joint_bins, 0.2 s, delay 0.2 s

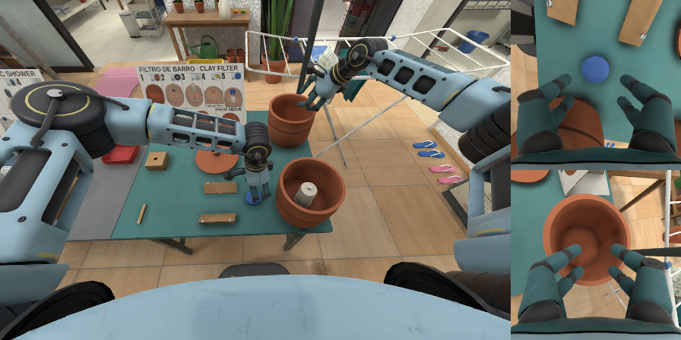R joints 95 45 -96 72 -77 55 -146, 667 -216 219, 44 37 -82, 90 -25 37, 39, tips 19 -27 131, 19 28 131, -19 27 131, -19 -27 131. L joints 96 12 -111 100 -88 70 102, 390 -20 86, 0 0 -100, 97 25 0, 66, tips 18 41 131, 19 -41 131, -19 -41 131, -19 41 131. Torso joints 682. Base. Camera 125 -5 590, 55 -3 -83, -5 -100 0

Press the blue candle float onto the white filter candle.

128 128 128 128 128 128 128 88 128 128 128 128 128 128 128 128 128 128 128 128 122 128 122 127 121 122 129 151 128 128 128 128 128 128 128 128 128 128 128 128 128 128 128 128
